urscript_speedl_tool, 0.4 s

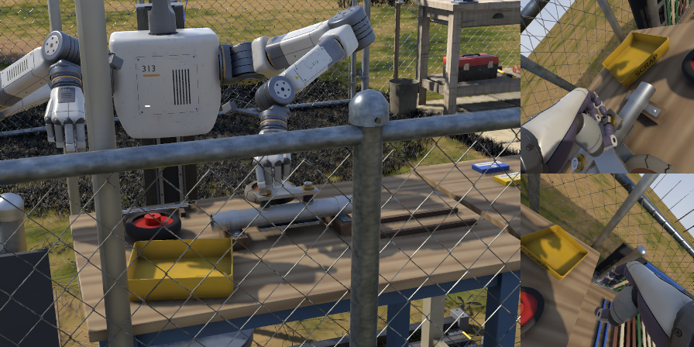R -377 429 1442, 0 100 0, 17 0 -99, 48, tips 15 15 124, 24 78 125, 6 79 125, -10 40 66, -21 39 60. L -1 549 1524, 1 100 0, 11 0 99, 10, tips 17 -29 106, 17 -65 108, 6 -44 72, -10 -40 64, -22 -40 56. Base. Camera 651, -1 31 95, 100 2 0

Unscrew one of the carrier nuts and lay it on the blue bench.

speedl(in_tool([0.000, 0.000, 0.000, 0.00, 0.00, 0.00]), a=5) # right
rq_move(126) # right
set_thumb([0.000, 0.000, 0.000]) # right
set_index([0.000, 0.000, 0.000]) # right
set_middle([0.000, 0.000, 0.000]) # right
set_ring([0.000, 0.000, 0.000]) # right
set_little([0.000, 0.000, 0.000]) # right
speedl(in_tool([0.001, -0.003, 0.000, 0.00, -0.01, 1.26]), a=5) # left
rq_move(228) # left
set_thumb([0.000, 0.000, 0.000]) # left
set_index([0.000, 0.000, 0.000]) # left
set_middle([0.001, 0.001, 0.002]) # left
set_ring([0.000, 0.000, 0.003]) # left
set_little([0.002, 0.000, 0.004]) # left
set_base([0.000, 0.000, 0.000])
